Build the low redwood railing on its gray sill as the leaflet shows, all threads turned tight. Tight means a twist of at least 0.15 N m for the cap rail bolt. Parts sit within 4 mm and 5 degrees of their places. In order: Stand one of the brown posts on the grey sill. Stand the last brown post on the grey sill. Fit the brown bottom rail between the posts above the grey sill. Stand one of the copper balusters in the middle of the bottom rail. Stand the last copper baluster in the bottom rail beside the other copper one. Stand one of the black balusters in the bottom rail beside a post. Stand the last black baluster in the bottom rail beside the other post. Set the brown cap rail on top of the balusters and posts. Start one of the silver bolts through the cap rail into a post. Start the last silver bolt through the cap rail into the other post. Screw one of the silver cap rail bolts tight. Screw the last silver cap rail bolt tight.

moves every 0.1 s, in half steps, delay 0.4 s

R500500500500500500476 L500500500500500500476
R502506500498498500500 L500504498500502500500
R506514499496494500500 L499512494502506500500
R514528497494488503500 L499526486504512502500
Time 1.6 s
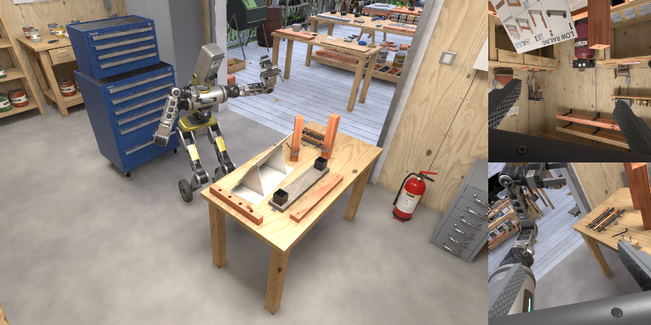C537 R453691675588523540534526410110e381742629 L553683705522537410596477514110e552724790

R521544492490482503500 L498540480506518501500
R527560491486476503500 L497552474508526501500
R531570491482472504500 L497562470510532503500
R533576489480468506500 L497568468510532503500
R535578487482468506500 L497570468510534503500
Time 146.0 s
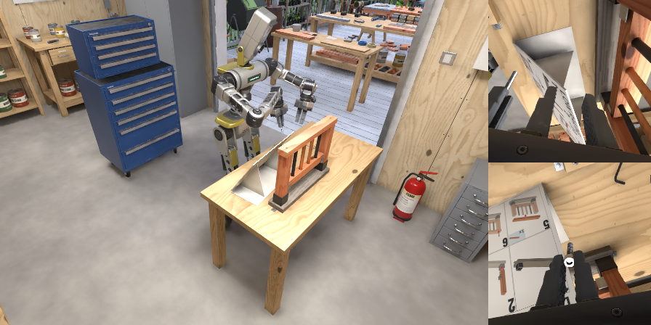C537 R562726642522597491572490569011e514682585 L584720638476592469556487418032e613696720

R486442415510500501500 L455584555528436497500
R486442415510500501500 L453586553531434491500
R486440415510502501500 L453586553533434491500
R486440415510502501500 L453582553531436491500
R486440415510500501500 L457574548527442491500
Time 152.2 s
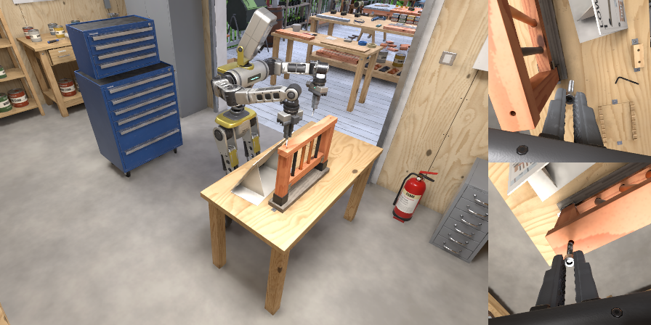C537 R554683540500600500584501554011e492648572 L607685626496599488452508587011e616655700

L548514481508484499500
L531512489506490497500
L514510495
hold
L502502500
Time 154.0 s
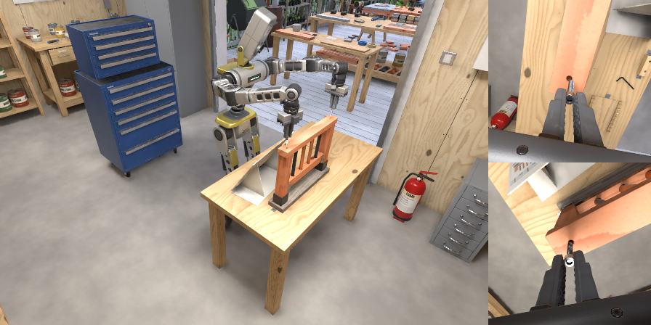C537 R554683540500600500584501554011e492648572 L626683617501600500427501568011e607647685

R502520498 L502520498
R502524500 L500522500
R500528500 L500528500
R500530500 L500530500
R500530500 L500530500
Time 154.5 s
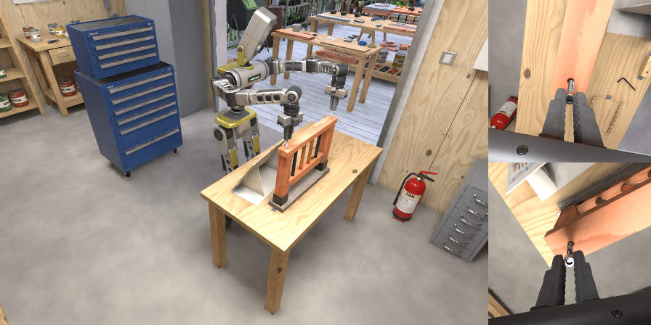C537 R554687540499600500584501554011e493649572 L626686617501600500427501568011e608648685

R500528500 L500530500
R500522500 L500524500
R500516500 L500514500
L500506500
L500504500502500500500
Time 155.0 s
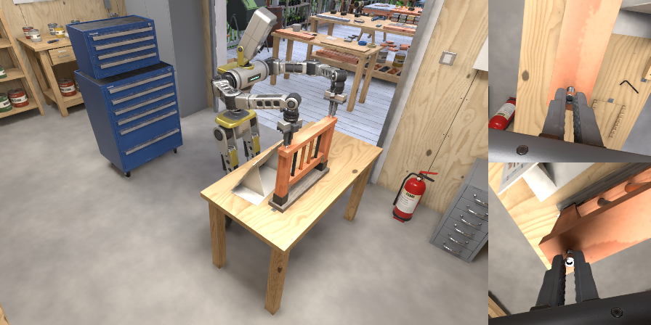C537 R554695540499600500584501554011e491653571 L626694617501600500427501568011e609652686

hold
hold
R498508498500546500500 L500504498500544500500
R498508498500592500500 L500504498502588500500
R498508498500610502500 L502504498502604500500
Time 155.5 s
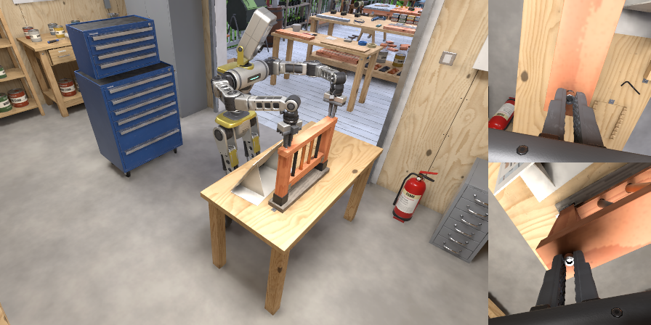C537 R555696540499600499584501554011e491654571 L626696617501600500427501568011e609653686

R500508498500612502500 L502504498502606500500
R500508498500612500500 L502504498502606500500
R498506498500612500500 L500504498502606500500
R498508498500612500500 L500504498502606500500
R500508500500612500500 L500504498502606500500
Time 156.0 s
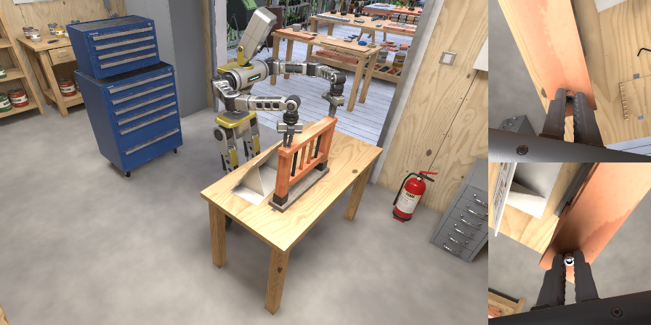C537 R555696540499600500598501482011e491654571 L626696617501600500489500599011e609653686

R500508498500612500500 L500502498502606500500
R500508498500612500500 L502502498502606500500
R500506498500612500500 L502502498502606500500
R500506498500612500500 L502502498500604500500
R500506498500612500500 L500502498500604500500
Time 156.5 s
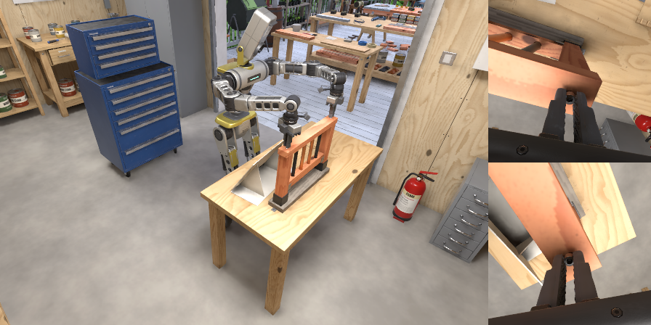C537 R554696540500600500534500406010e490654570 L626696617501600500577499564011e609654686

R500506498500612500500 L500502498502606500500
R500506498500612500500 L500502498502606500500
R500506498500612500500 L502502498502604500500
R500506498500612502500 L502502498502604500500
R500506496500612502500 L500502500502606500500
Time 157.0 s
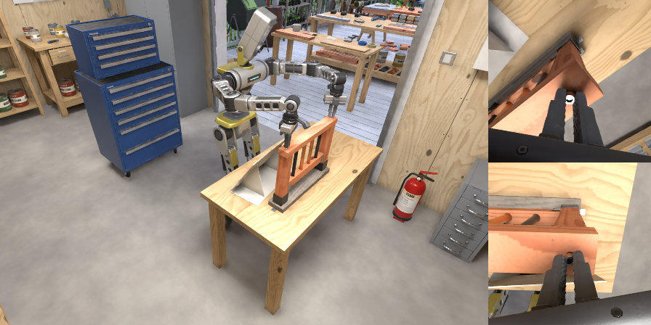C537 R554696540500600500436500423010e490654570 L626696617500600500596500471011e609654686

R500506496498612500500 L500502500500606500500
R498506496498612500500 L502502498500604500500
R498506498500612500500 L502502498502604500500
R498506498500612500500 L502502498502606500500
R498506498500612502500 L500502500502606500500
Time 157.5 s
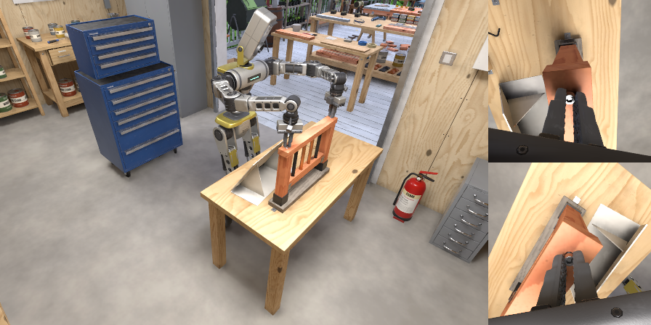C537 R555696540500600500401500516010e491655570 L626696617501600500528500404011e609654686

R498506496500612500500 L500502500502604500500
R498506496498612500500 L502502500502604500500
R498506498500606502500 L502502498502598500500
R498506498500566502500 L500502498502562498500
R498506498500524500500 L500502498500522498500
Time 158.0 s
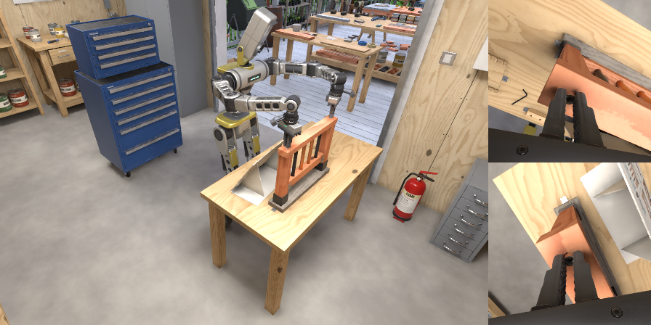C537 R555696540500600500463500593010e490655570 L626696617501600500436501423011e609654686

hold
hold
R500506498500500502512 L502502498500500500512
hold
L500502498
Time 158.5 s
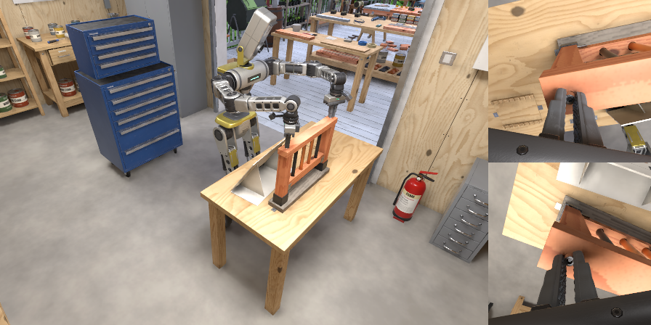C537 R555696540500600500513500599010e491655570 L626696617501600500408501461011e609654686

hold
R498498500500494500500 L500498502500492500500
R500498500500454500500 L500498500500454500500
R500500498500412500500 L500500500500412500500
R500500500500394500500 L500500500500394498500
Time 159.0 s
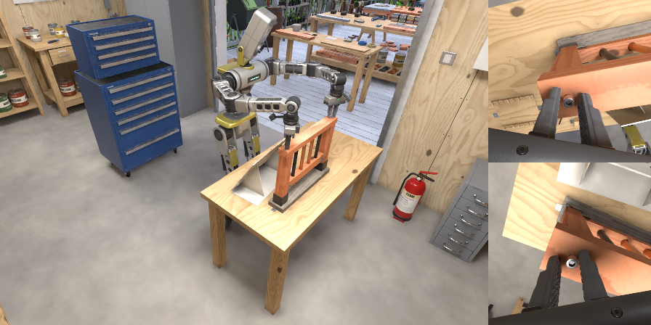C537 R554697540499600500513500599022e491655570 L626697617501600500408501461023e609654686

R500500500500392500500 L500500500500390498500
R500500500500390500500 L500500500498390500500
R500500500502390500500e500494500 L500500500498390500500
R500500500502390502500 L500500500498390500500
R500500500500390500500 L500500500498390500500
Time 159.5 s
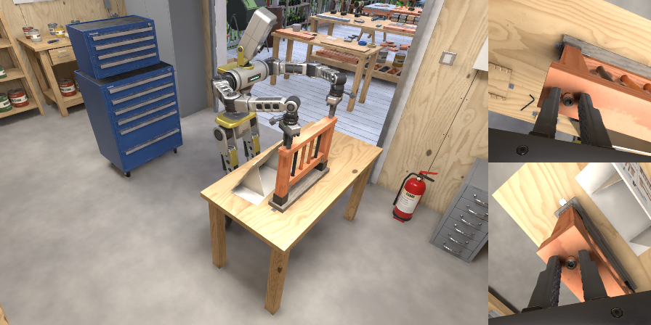C537 R554697540499600499442500581022e490655570 L626696617501600501459501409023e609654685

R500500500500390500500 L500500500500390500500
R500500500500390500500 L498502500500390500500
R500500500502390500500 L498500500500390500500
R500502500502390500500 L500500500498390500500
R500500500500390500500 L502500500498390498500
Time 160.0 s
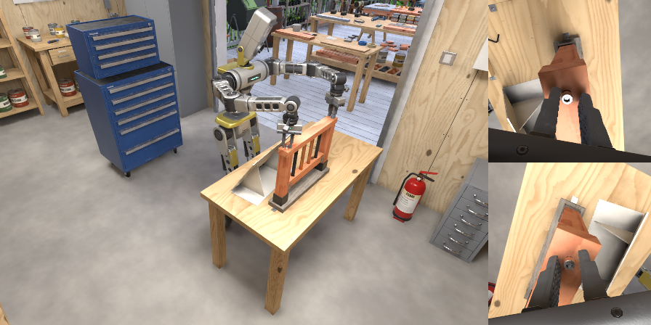C537 R554697540500600499400500492022e490655570 L626696617500600501558500418023e609654685

R500500500500390500500 L502500500500390498500
R500500500500390500500 L500500500500390500500
R500500500500390500500 L498500500498390500500
R500500500500390502500 L500500500498390500500
R500500500500390502500 L500500500500390500500
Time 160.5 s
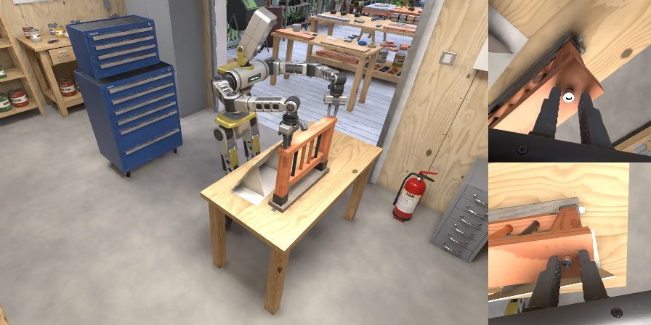C537 R554697540500600500456500410022e490655570 L626696617501600500600499508023e609654686

R500500500502390500500 L500500498500390500500
R500500500502390500500 L500500500500390500500
R500500500500390500500 L500500500498390498500
R500500500500390500500 L500500500498390498500
R500500500500390500500 L500500500500390500500
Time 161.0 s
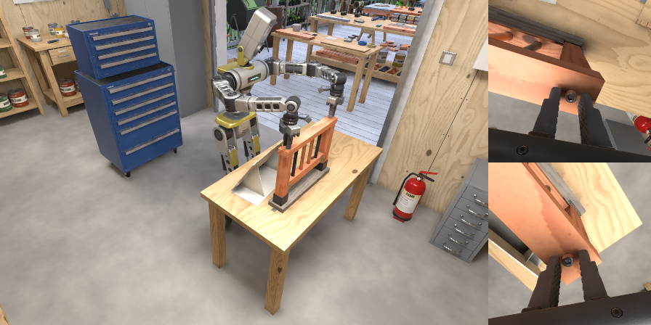C537 R554697540499600500555501417022e491655570 L626696617501600500544500590023e609654686

R500500500502390502500 L500500500500390500500
R500500500502390502500 L500500500500390500500
R500500500500390500500 L502500500498390500500
R500500500500390500500 L500500500498390500500
R500500500500398500478 L500502500500398500478
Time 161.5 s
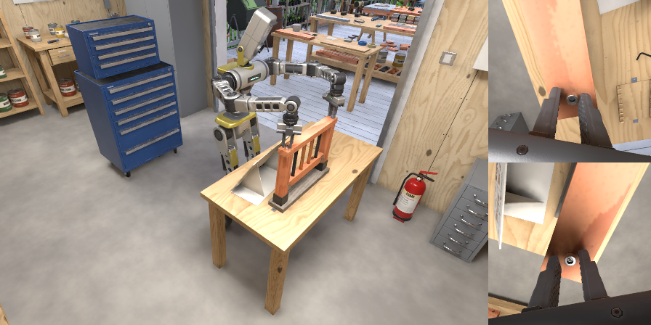C537 R554697540499600500600501505022e491655570 L626696617501600500445500584023e609654686

R500502500500436500500 L500504500500436500500
R500506498 L500508500500476500500
hold
R500506498500508502500 L502508500500508500500
R500506498500546500500 L502508500500548500500
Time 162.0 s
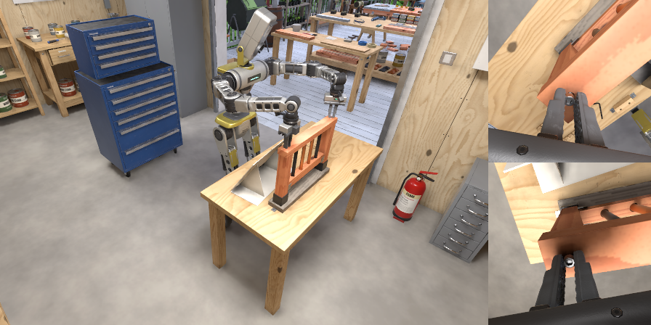C537 R554697540499600499559501581012e491655570 L626696617501600501400501510012e609654685

R500506498500588500500 L502508500502588500500
R498506498500608500500 L502508500502608500500
R500506498500612500500 L504508500502612500500
R500506498500614500500e498496500 L504508500502612500500
R500506498500614500500 L502508500502612500500
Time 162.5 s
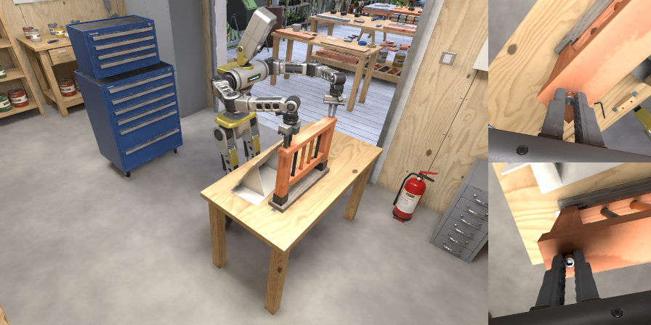C537 R554697540499600499581501559012e491655570 L626696617501600500408501539012e609654686

R500506498500612500500 L502508498502612500500
R500506500500612500500 L504508498502612500500
R500506500500612500500 L504508498500612500500
R500504498498612500500 L502508498500612500500
R500504498498614500500 L502508498502614500500
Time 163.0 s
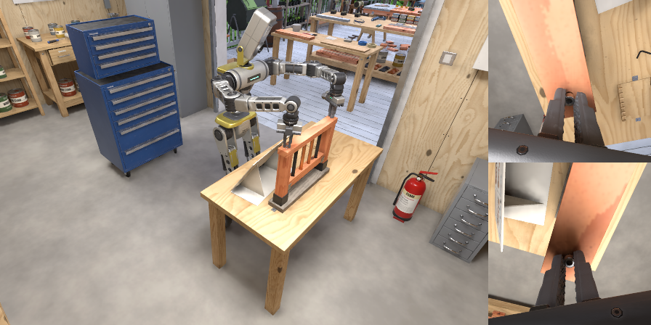C537 R554697540499600500592501461012e491655570 L626696617501600500487500599012e609654686

R500504498500614500500 L502508498502614500500
R502504498500610500500 L500508498500612500500
R502504498498610500500 L500508498500612500500
R500504498498612500500 L500508498502614500500
R500504498498612500500 L500508498502614500500
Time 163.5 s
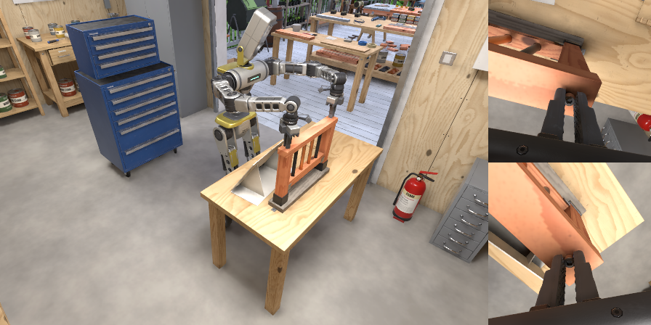C537 R554697540499600500512500401012e491655570 L626696617501600500578500562012e609654686

R500504498498610500500 L502508498502612500500
R500504498498610500500 L502508498502612500500
R500504498498610500500 L500508498502612500500
R500504498500610500500e498494500 L500508498502614500500
R500504498500612500500 L500508498500614500500
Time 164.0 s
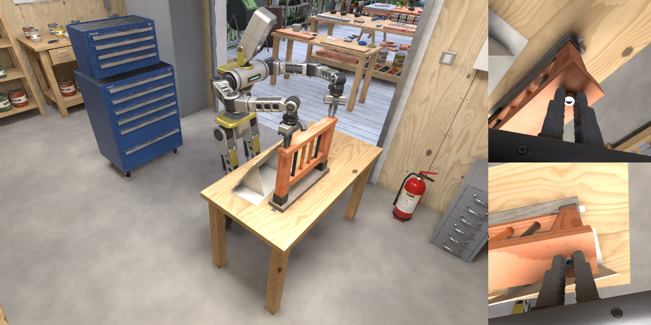C537 R554697540500600500421500439012e491655570 L626696617500600500593500464012e609654686

R500504496500612500500 L500506498500612500500
R500504496498610500500 L500506498502612500500
R500504498498610500500 L502506498502612500500
R500504498498610500500 L502506498502612500500
R500504498500610500500 L502506500502614500500
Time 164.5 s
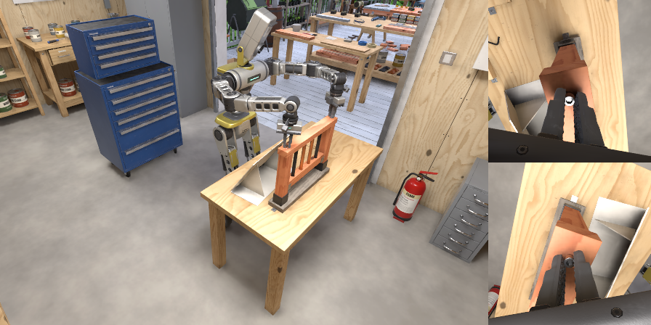C537 R554697540500600500407500537012e490655570 L626697617501600500517500401012e609654686

R500504498500610500500 L500506500502614500500
R500504498500602500500 L500506500502604500500
R500504498500564500500 L502506500502566500500
R500504498498524500500 L502506500502526500500
hold
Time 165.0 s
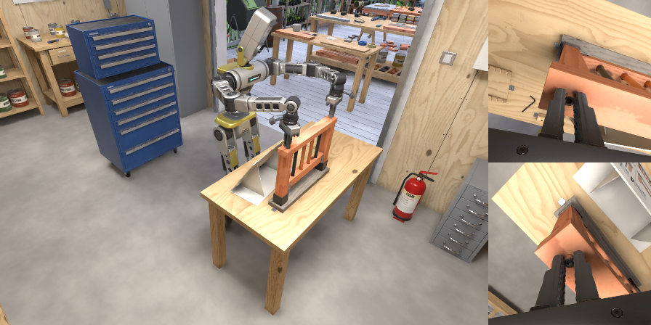C537 R554697540499600500484500599012e491655570 L626697617501600500424501435012e609654686

hold
R498504498500498500510 L500506498500502498510
hold
hold
R502498500
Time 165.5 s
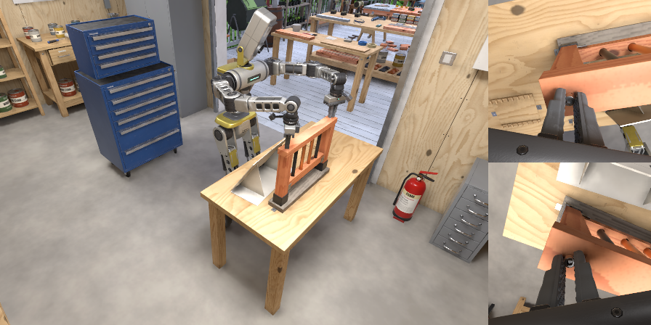C537 R555697540499600499513501599012e491655570 L626697617501600500409501460012e609654686

R502498500500492500500 L500498502500492500500
R500500500500454500500 L500500500500454500500
R500500500500414500500 L500500500500414500500
R500500500500394502500 L500500500500396500500
R500500500500390502500 L500500500498390500500
